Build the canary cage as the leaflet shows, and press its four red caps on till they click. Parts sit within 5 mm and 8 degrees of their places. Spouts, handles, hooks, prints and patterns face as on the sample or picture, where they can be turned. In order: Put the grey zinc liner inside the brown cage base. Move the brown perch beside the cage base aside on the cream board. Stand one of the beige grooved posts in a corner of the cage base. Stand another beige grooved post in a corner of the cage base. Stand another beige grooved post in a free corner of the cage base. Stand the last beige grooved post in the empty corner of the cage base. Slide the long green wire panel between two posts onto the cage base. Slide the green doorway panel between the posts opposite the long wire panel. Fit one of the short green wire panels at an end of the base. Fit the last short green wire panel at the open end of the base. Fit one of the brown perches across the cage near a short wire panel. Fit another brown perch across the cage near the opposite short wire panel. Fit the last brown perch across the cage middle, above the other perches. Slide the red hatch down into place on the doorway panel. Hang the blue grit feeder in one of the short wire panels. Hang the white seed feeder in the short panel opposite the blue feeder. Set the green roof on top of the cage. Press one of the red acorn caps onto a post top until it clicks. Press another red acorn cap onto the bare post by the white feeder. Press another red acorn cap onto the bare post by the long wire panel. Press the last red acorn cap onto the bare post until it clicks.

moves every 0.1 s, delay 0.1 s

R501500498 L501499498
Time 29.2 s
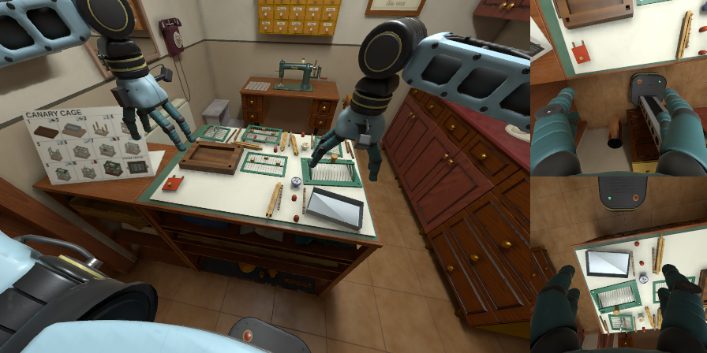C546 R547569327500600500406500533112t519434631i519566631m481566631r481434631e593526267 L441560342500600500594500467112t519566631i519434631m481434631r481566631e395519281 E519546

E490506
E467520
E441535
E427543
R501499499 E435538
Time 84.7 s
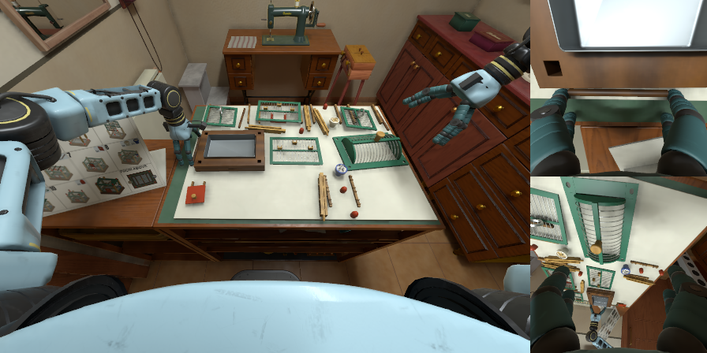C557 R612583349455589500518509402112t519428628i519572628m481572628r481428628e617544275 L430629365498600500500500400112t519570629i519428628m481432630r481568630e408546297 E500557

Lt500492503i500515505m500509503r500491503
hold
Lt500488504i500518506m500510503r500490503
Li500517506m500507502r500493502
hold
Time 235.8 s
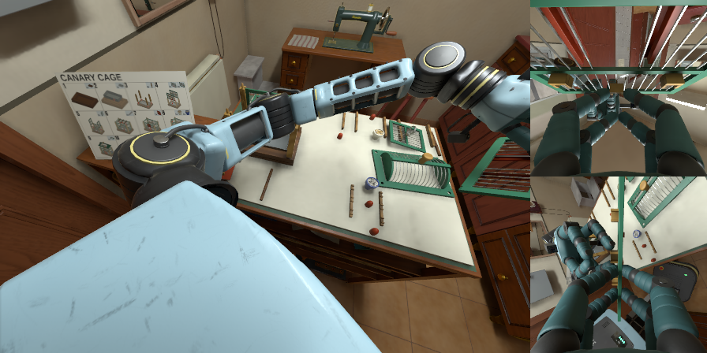C557 R611542276456570555544571445000t519495630i519509631m481508631r481494630e608538183 L610542290561499420580500561018t519515630i519480631m481492630r481508630e505569336 E551557

L477500526t500507501i500494501m500487501r500513501
L477500528i500501500
L482500521r500504500
hold
Rt500530478 Li500502500
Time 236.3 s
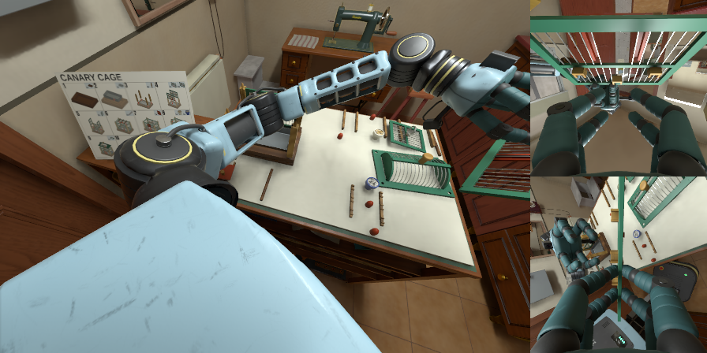C557 R611542276456571555544571445000t519495630i519509631m481508631r481494630e609538183 L603542300561499421579500561032t519523631i519475631m481477631r481523631e499571339 E551557

hold
hold
hold
L489493510504498504500
L478487523507496509500
L464486539511493514500
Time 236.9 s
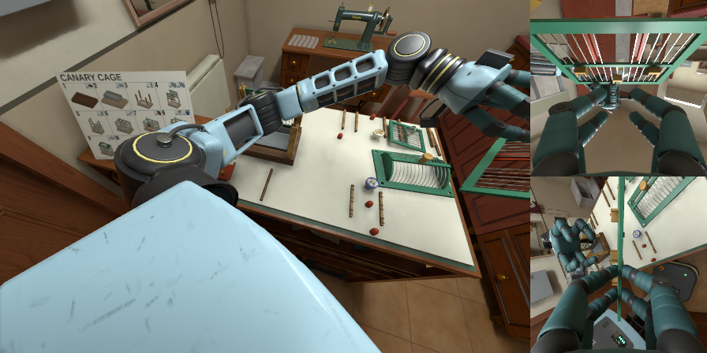C557 R611542276456571555544571445000t519495630i519509631m481508631r481494630e608538183 L602542301561500421579500561031t519523631i519477631m481477631r481523631e497571340 E551557

L453489551513491517500e456465524
L447494559514490518500
L444497563515489518500
L443499563515489518500
L443501563514489518500e458475507
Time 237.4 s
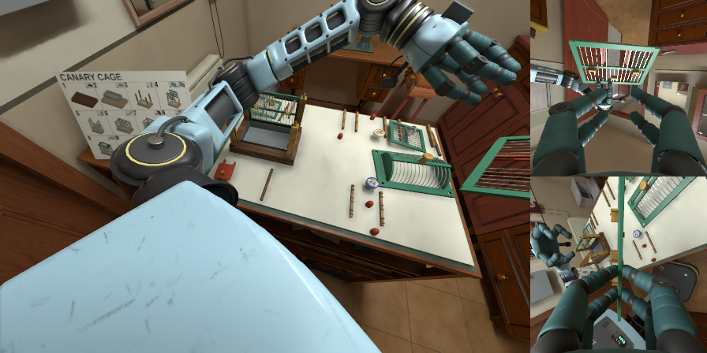C557 R611542276456571555544571445000t519495630i519509631m481508631r481494630e609538183 L586539320567526430571505570031t519523631i519477631m481477631r481523631e481559349 E551557

L444502563514489518500e463476504
Rt500530479r500540463 L444503563514489517500
L444504563514489517500
L444505563514489517500
L444506562514488516500
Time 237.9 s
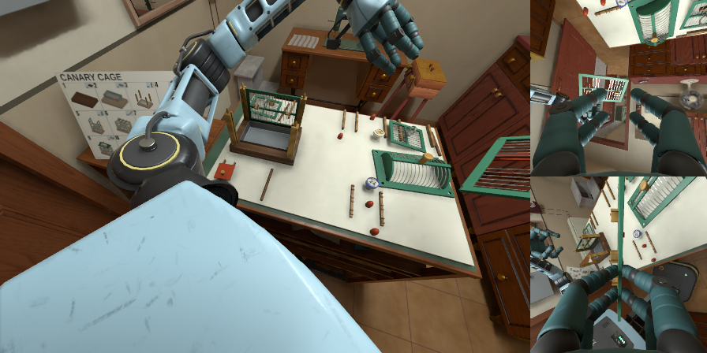C557 R611542276456571555545571445000t519495630i519509631m481508631r481494630e609538183 L565540346567553448558506581031t519523631i519477631m481477631r481523631e466550350 E551557

L444506562514488516500e483485498
L444507562514488516500e484486497
L444507562514487516500
L446507560515487516500
L448508558515487516500
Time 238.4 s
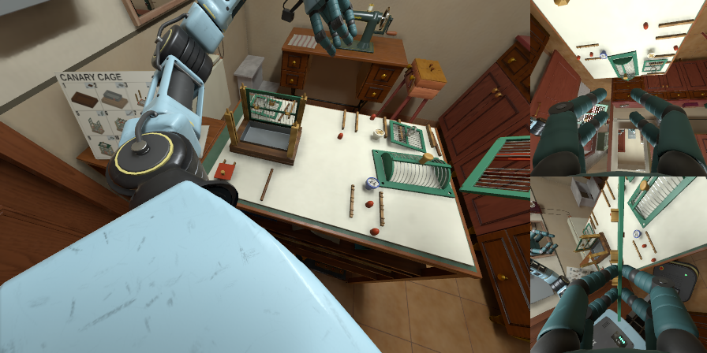C557 R611542277456571555545571445000t519495630i519509631m481508631r481494630e609538183 L543543372561574471543500590031t519523631i519477631m481477631r481523631e458545350 E551557

L455507550513488514500
L464505540511490511500
L476503525
Rt500529480i500457461 L487502512505496504500
hold
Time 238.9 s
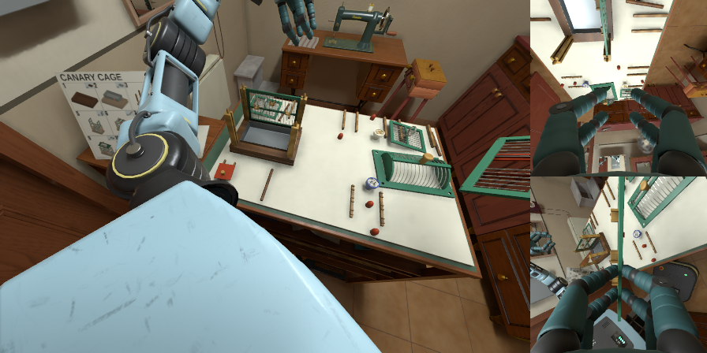C557 R611542277456571555545571445000t519495630i519509631m481508631r481494630e609538183 L526546391550586492530492595031t519523631i519477631m481477631r481524631e456542349 E551557

L498500500
L500499499500500501500
L500499499
hold
hold
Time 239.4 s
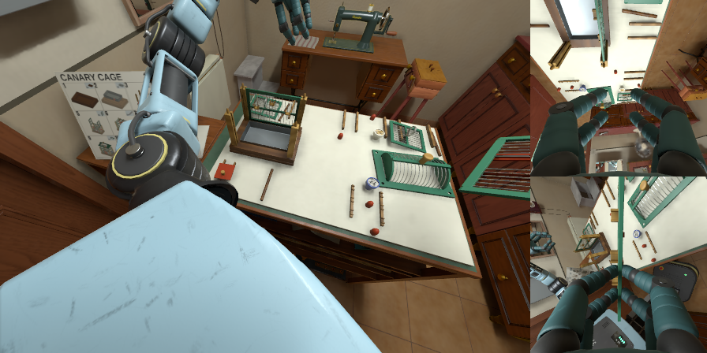C557 R611542277456571555545571445000t519495630i519509631m481508631r481494630e609538183 L525547393548587494528491595031t519523631i519477631m481477631r481523631e456542349 E551557

E498500
E482500
E454500
E419500
E389500
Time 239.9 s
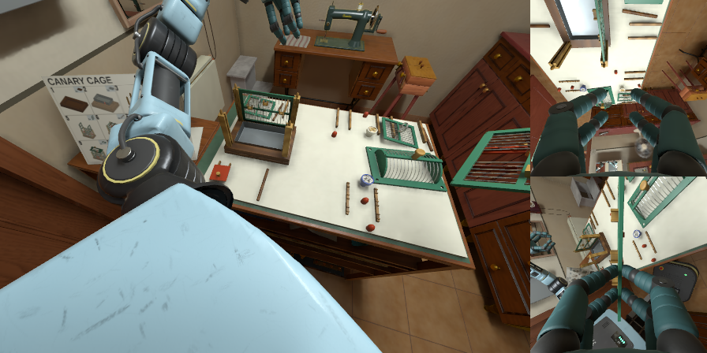C557 R608542284452571552548571448000t519495630i519509631m481508631r481494630e612538190 L514547394549587497522491597031t519523631i519477631m481477631r481523631e449542346 E547557

E371500
E369500
E382500
E410500
E446500
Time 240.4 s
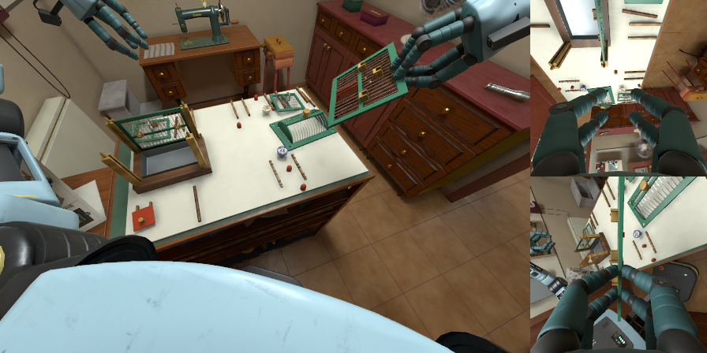C557 R557542337431571514569571487000t519495630i519509631m481508631r481494630e616538264 L416547370541587527460491591031t519523631i519477631m481477631r481523631e392542292 E511557

hold
hold
hold
hold
hold
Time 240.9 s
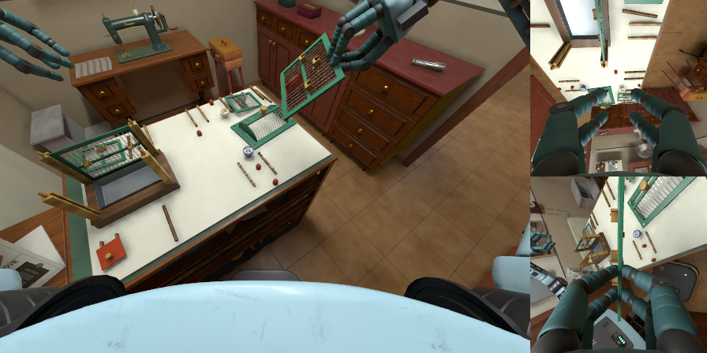C557 R537542346429571501571571500000t519495630i519509631m481508631r481494630e608538285 L392547352535587534444491582031t519523631i519477631m481477631r481523631e383542271 E500557

hold
B500501502
Rt500529481m500457460r500540462 B499504511
B496510528
B494516545
B492521557
B492523562
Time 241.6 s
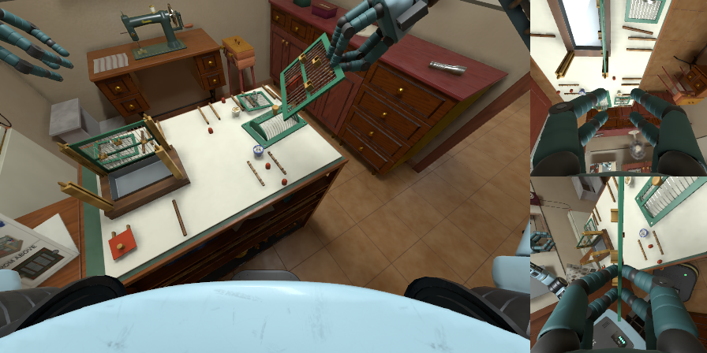C557 R536543345429570500570571500000t519495631i519509631m481508631r481494630e607538284 L392546351534588534444491582031t519523631i519477631m481477631r481523631e381542270 E500557

B492523561
B493520554
B495514540
B497507522
B499504511
